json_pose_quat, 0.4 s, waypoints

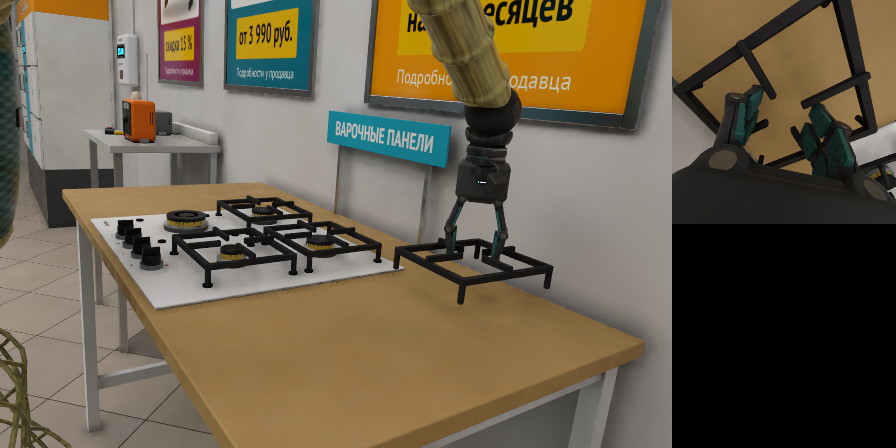R 879 -297 103, 1 0 -100, -75 66 0, 61. Base. Camera 283 -965 344, 43 87 -24, 90 -43 7
{"arm": {"position": [0.879, -0.297, 0.103], "rotation": [0.003, -0.414, 0.910, 0.000], "gripper": 0.061}, "base": [0.000, 0.000, 0.000]}

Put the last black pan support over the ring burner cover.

{"arm": {"position": [0.799, -0.178, 0.130], "rotation": [0.001, -0.537, 0.844, -0.002], "gripper": 0.051}}
